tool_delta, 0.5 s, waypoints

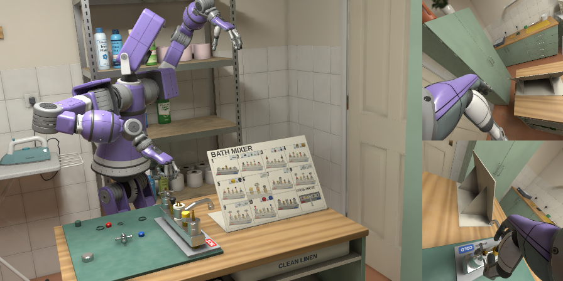R -204 531 1567, 0 100 0, 94 0 -34, 19, tips 16 23 107, 17 71 108, 6 44 73, -10 41 64. L 58 88 2041, 0 100 0, -84 0 54, 96, tips 15 12 123, 21 -106 124, 4 -106 125, -13 -107 122. Base. Camera 704, -2 24 97, 100 7 0

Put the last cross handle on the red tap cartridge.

R500500497500500500499t501500499i500500500m500500502r500500501 L500500500 B500500500
